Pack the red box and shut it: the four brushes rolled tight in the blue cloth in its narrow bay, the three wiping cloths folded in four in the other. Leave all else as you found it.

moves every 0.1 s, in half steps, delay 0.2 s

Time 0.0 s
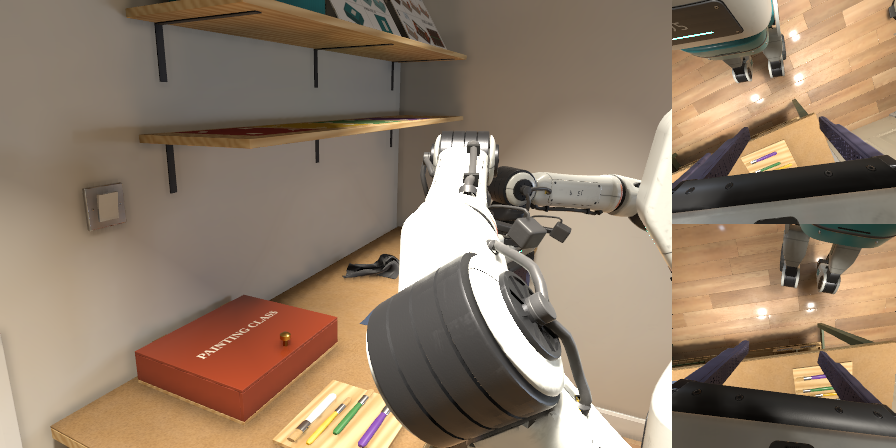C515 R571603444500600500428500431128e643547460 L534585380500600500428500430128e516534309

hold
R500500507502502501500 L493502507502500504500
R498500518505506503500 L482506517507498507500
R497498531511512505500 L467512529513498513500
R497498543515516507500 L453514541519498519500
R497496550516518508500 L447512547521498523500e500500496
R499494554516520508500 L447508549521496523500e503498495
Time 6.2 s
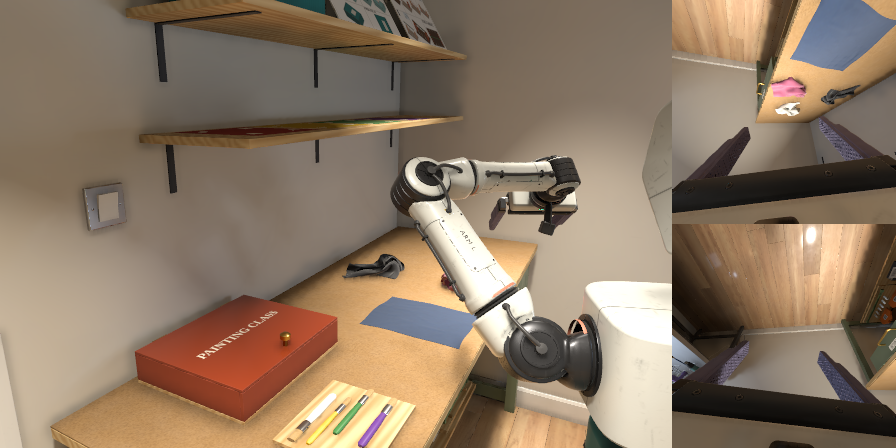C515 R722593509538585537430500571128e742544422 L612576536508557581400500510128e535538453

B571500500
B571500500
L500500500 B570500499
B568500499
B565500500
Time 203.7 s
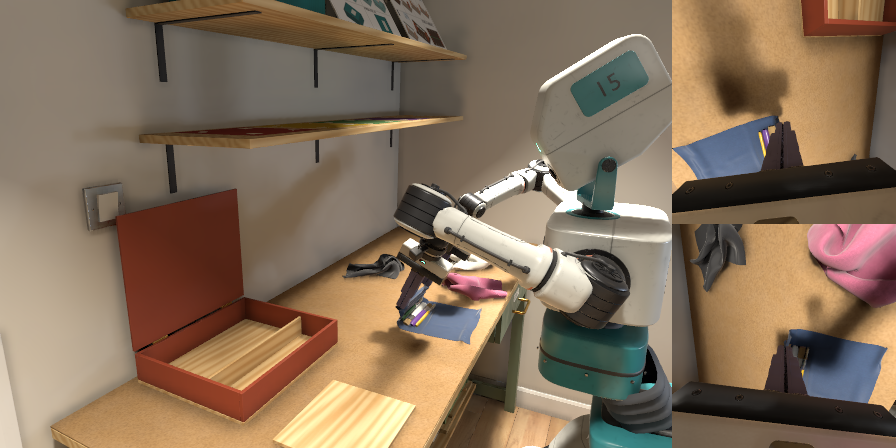C515 R566634585459590513578543455002e656558615 L542634547468590529422458545001e538550461

hold
hold
hold
R504502500502502501500 L502504497501500503500
R509506501503502502500 L506506494
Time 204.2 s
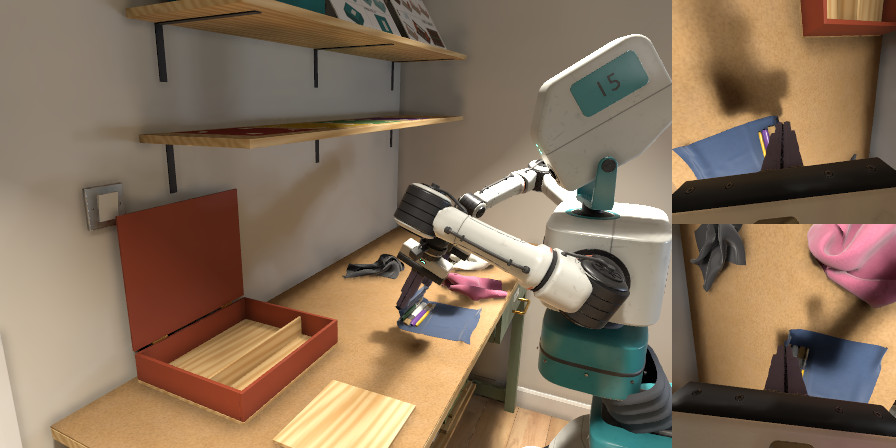C515 R566634585459590513578542455002e656558615 L542634547468590529422457546001e538550461

R513508499504500505500 L513506491502500504500
R517508496504500505500 L514508490506500506500
R518510495506500506500 L515510488505500508500
R517510496505502508500 L515510488503500507500
R517512496505502508500 L514512490503498507500
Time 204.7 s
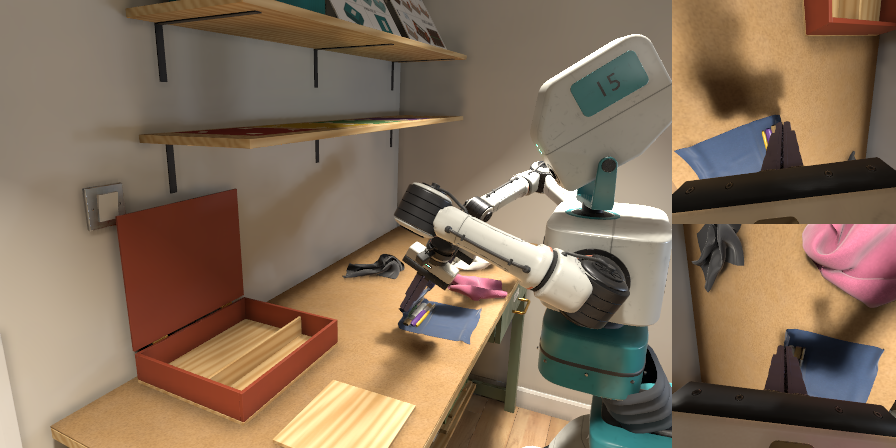C515 R568635584455588515577547456002e659559615 L545635546465588533424453544001e538549461

R515514495505500508500 L511514490505498508500
R514516497505500508500 L509516489505500508500
R511516498505500508500 L509516489505500508500e505498510
R511516498505500508500 L508516491505500510500
R511518498504500509500 L507516493505500510500
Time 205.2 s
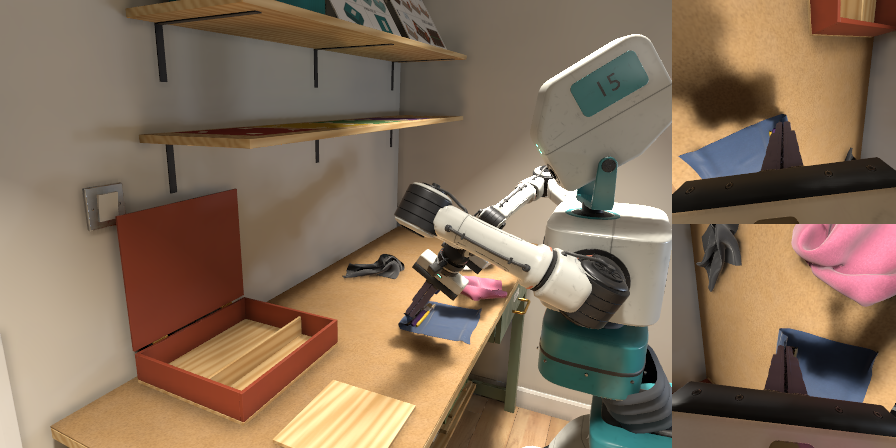C515 R572638582448583518573554458002e662562617 L548638544459584537427446542001e539550462

R510518499505500510500 L507520493506500509500
R507518500505500510500 L507520493506502509500
R506514502505500508500 L504514493505502508500
R504510500503500507500 L503510495504500505500
R503506502
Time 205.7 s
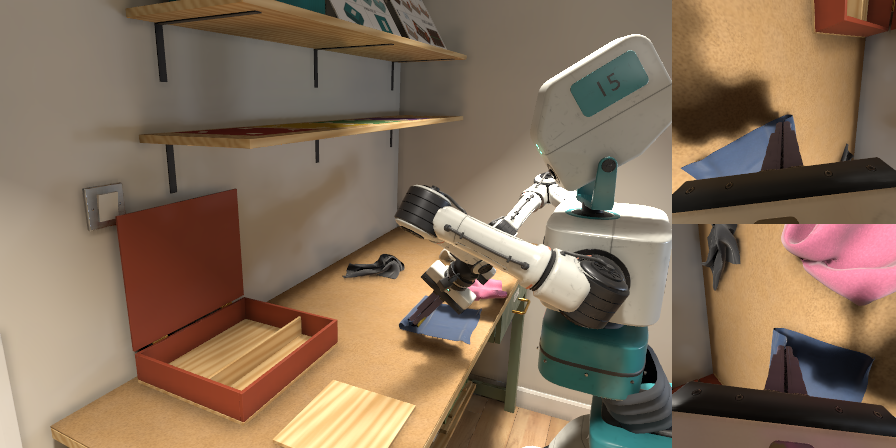C515 R573643581440577520567562461002e665568618 L551643543453578543433438539001e539551466

L499504497
hold
hold
hold
R502500504501500498511 L499500497499500502512
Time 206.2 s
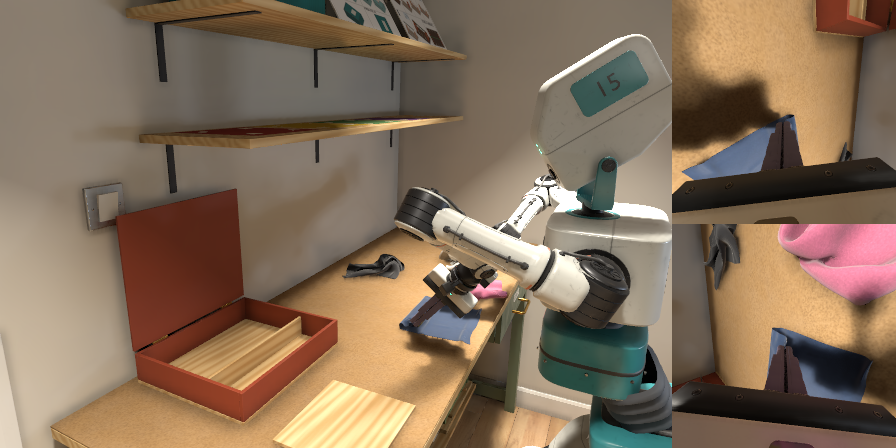C515 R574644581438576520566564461002e666570618 L551644543452576544433436538001e539553467

hold
hold
hold
hold
hold
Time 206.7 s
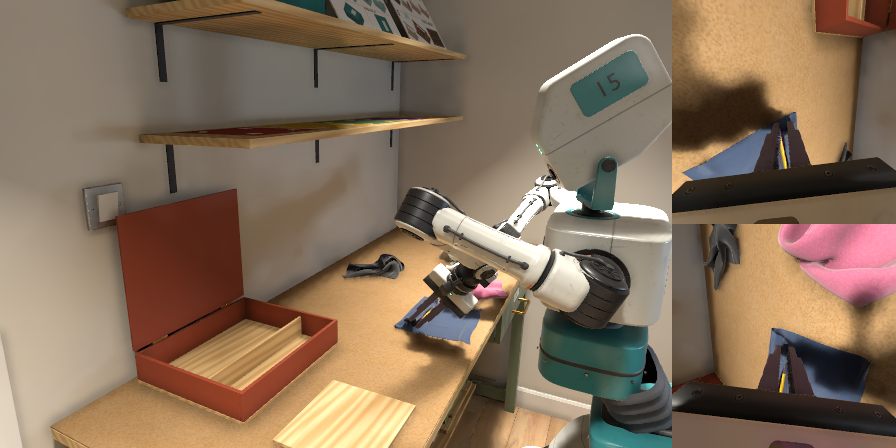C515 R574644581438576520567564462013e666570618 L551644542452576544434436539013e539552467

hold
hold
hold
hold
hold
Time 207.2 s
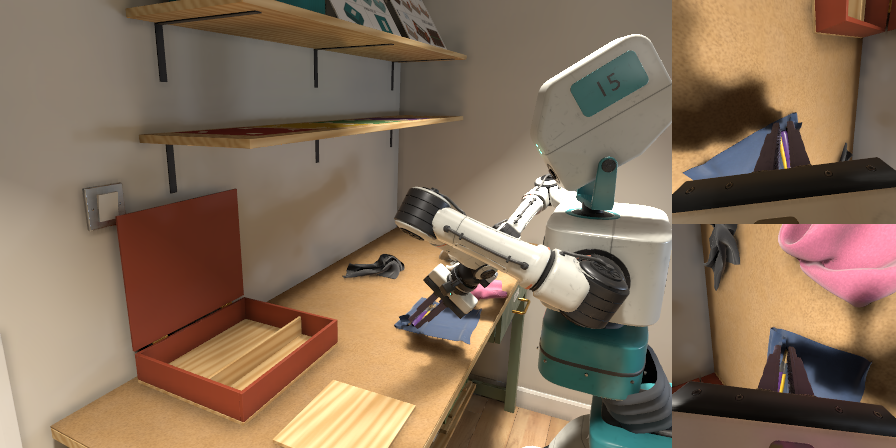C515 R574644581439576520567564462013e666569618 L551644542452576544434436539013e539552467

R505502496499502494500 L505502496496498495500
R511500493495504485504 L511502493490496489504
R519498488492504479500e483468494 L523498491485496483500
R529496485491502473510 L535494489479496477510
R537492486489502469500 L542492489478496474500
